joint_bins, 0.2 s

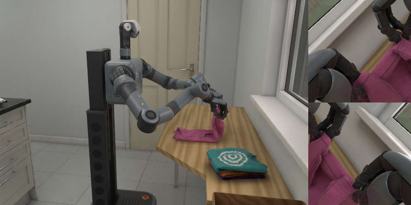R joints 34 44 -39 117 32 -65 35, 604 -75 156, 18 9 -98, 88 44 20, 0, tips 17 44 121, 25 59 125, 6 60 125, -13 52 121. L joints 41 49 -47 117 31 -64 46, 602 66 158, 17 -8 -98, -90 38 -18, 0, tips 16 -47 120, 25 -59 126, 6 -54 124, -13 -49 121. Torso joints 639. Base. Camera 439 -1522 614, -14 96 -26, 99 14 0

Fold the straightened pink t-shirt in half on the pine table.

129 128 128 127 128 128 128 0 128 128 128 128 128 128 128 128 128 128 128 128 128 128 128 127 128 129 127 0 128 128 128 128 128 128 128 128 128 128 128 128 128 86 128 128
